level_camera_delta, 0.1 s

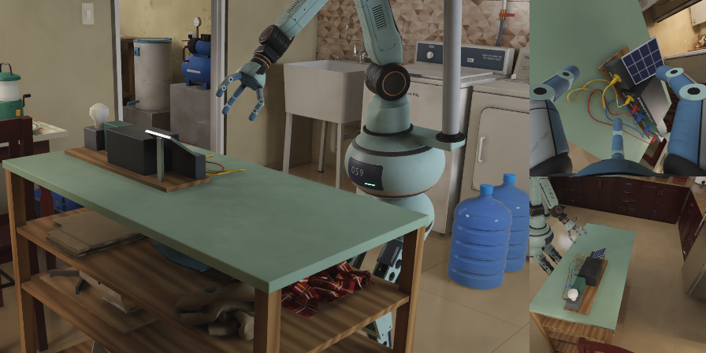R -85 350 1909, -48 74 -48, -87 -34 35, 118, tips 0 -67 147, 57 33 146, -58 33 146. Base. Camera 565, 1 28 96, 100 -3 0

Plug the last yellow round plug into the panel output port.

R526475487500500500501t500500500i500500500m499500500 B500500500
